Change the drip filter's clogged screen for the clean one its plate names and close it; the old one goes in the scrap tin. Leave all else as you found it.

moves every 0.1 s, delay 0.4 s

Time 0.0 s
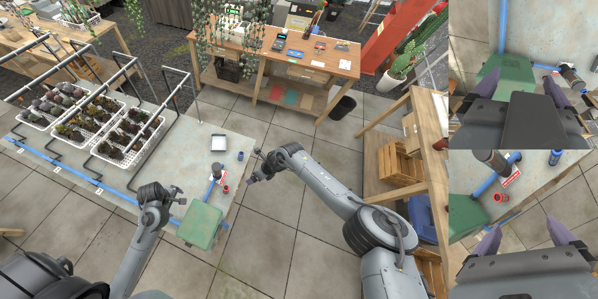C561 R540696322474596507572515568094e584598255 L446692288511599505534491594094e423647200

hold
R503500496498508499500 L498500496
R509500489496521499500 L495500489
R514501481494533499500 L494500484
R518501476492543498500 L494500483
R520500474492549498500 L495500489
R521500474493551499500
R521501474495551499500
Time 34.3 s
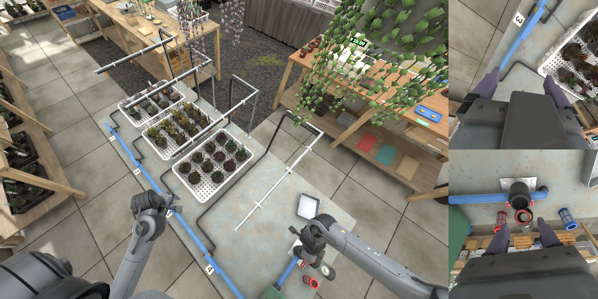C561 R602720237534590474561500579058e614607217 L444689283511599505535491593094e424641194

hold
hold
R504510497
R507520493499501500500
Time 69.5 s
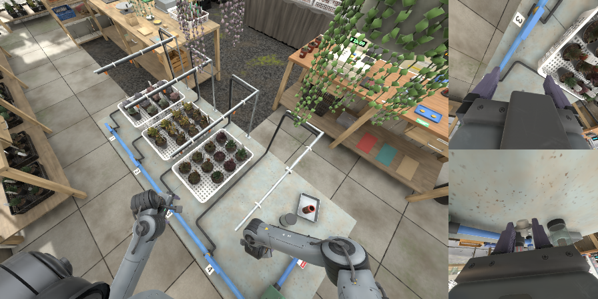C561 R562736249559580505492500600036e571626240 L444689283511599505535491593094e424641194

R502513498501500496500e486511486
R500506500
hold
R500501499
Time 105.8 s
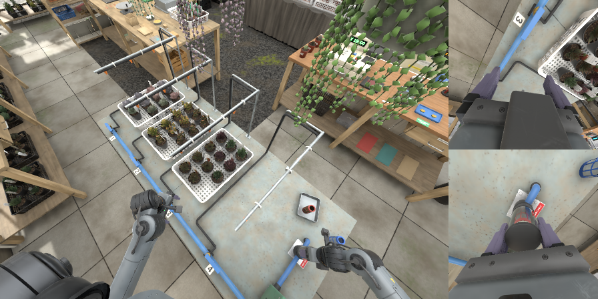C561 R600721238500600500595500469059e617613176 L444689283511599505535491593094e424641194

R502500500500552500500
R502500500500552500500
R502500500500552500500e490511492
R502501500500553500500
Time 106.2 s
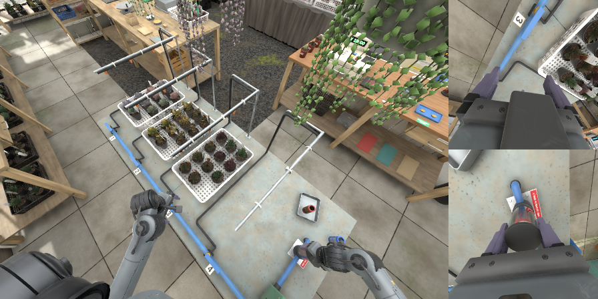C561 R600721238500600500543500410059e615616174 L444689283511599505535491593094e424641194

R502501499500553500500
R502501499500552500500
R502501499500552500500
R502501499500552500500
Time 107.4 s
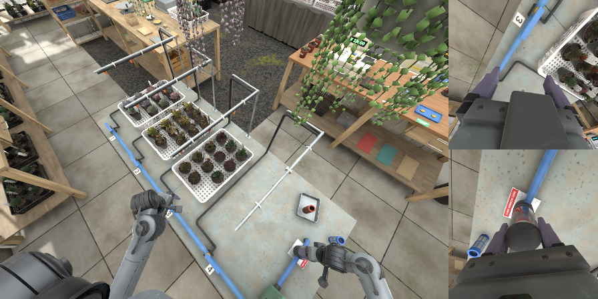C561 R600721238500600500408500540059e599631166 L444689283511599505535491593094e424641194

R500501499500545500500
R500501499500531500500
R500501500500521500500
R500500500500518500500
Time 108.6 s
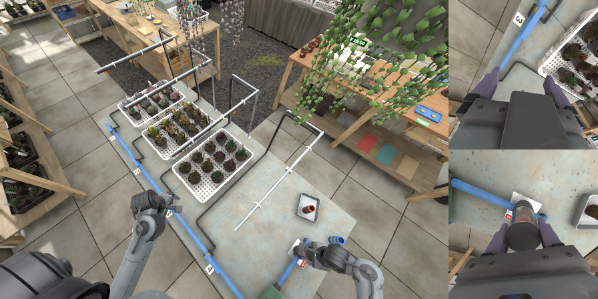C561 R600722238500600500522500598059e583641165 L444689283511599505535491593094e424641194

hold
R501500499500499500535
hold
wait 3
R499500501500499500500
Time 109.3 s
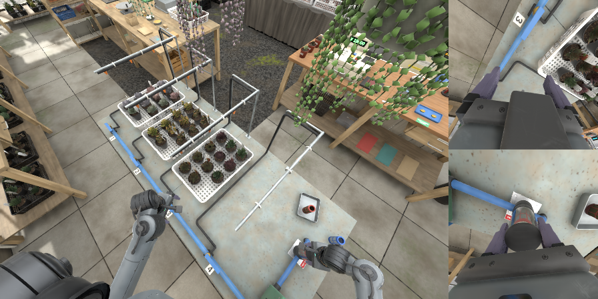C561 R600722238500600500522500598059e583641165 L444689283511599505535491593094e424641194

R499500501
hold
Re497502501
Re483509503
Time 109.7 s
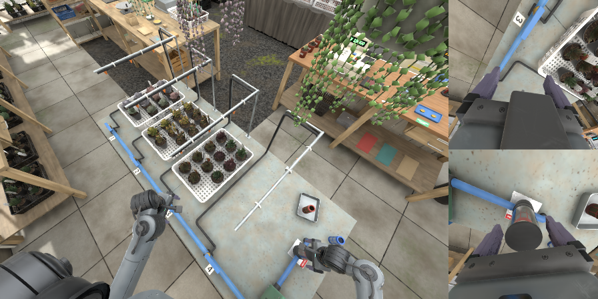C561 R601722238501600500521500598094e583641165 L444689283511599505535491593094e424641194

Re468515506
Re462515509
R500500500e463513510
Re465511510
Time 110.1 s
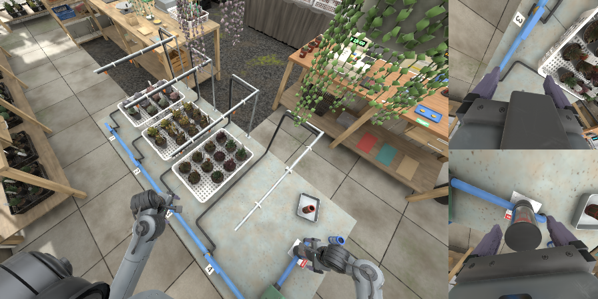C561 R601721238501600500521500598094e580643166 L444689283511599505535491593094e424641194

Re467509509
Re470506507
Re473504505
R500500500e477503503
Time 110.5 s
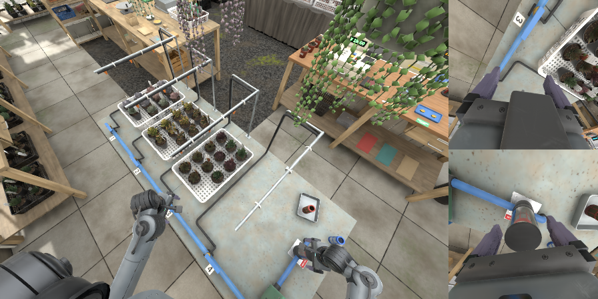C561 R601722238500600500521500598094e564649171 L444689283511599505535491593094e424641194

Re480502501
Re482500500
Re484500499
Re487500498
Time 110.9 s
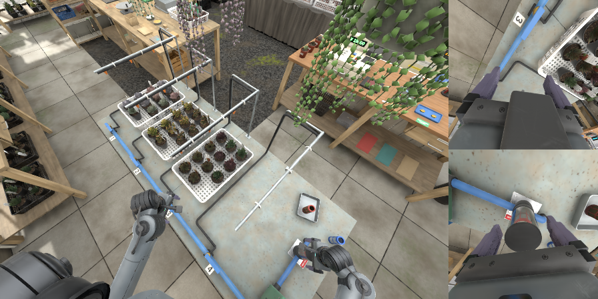C561 R601722238500600500521500598094e551651174 L444689283511599505535491593094e424641194

Re488499498
Re490499499
Re491499499
hold
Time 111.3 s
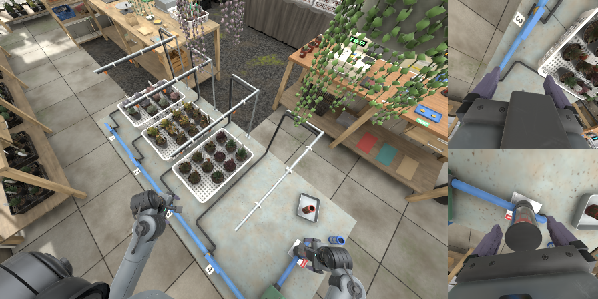C561 R600722238500600500521500598094e544651174 L444689283511599505535491593094e424641194

Re493499500
R501490500
R499476500501500499500
R500463501503500497500
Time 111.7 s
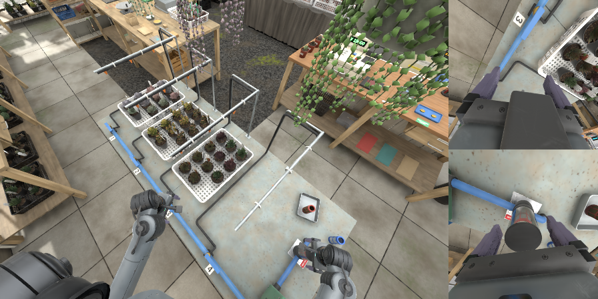C561 R600722238500600500521500598094e540651174 L444689283511599505535491593094e424641194

R498455502504500496500
R495457504506500494500
R493465506508500492500
R492475505508500492500
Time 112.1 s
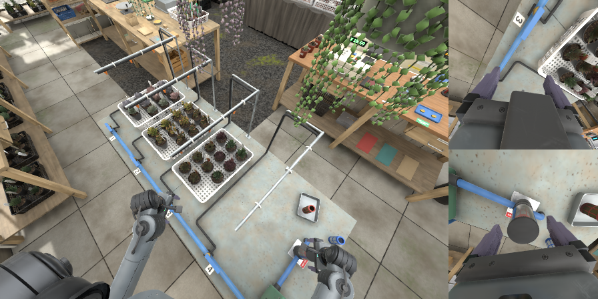C561 R601712238502600502521497598094e535650174 L444689283511599505535491593094e424641194

R493483504507500493500
R495490503505500496500
hold
hold
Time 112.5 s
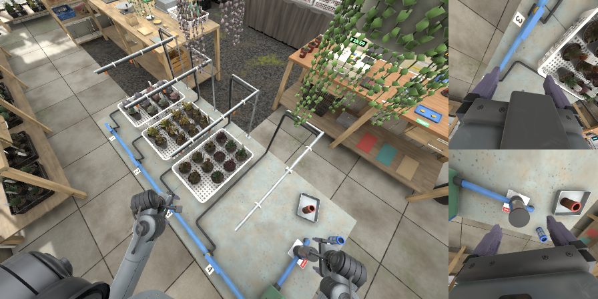C561 R598696240513598513520485597094e529648167 L444689283511599505535491593094e424641194

hold
hold
hold
hold
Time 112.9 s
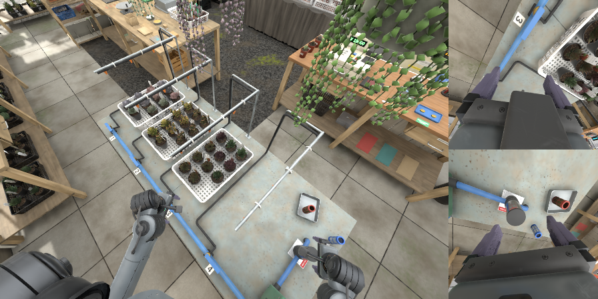C561 R596693241517597517519480596094e528647163 L444689283511599505535491593094e424641194

hold
hold
hold
hold
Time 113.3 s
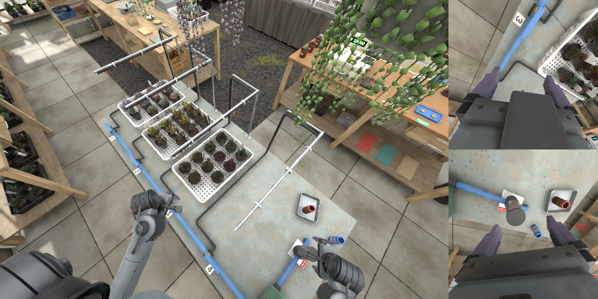C561 R596693241517597517519480596094e528647163 L444689283511599505535491593094e424641194

hold
hold
hold
hold
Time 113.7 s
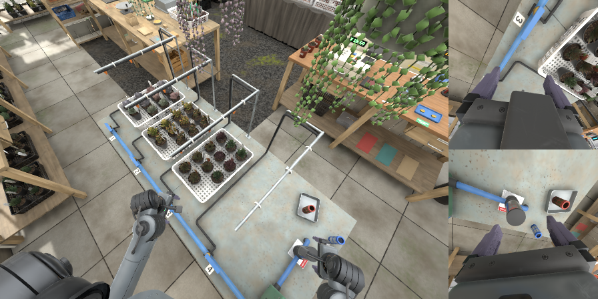C561 R596693241517597517519480596094e528647163 L444689283511599505535491593094e424641194

done
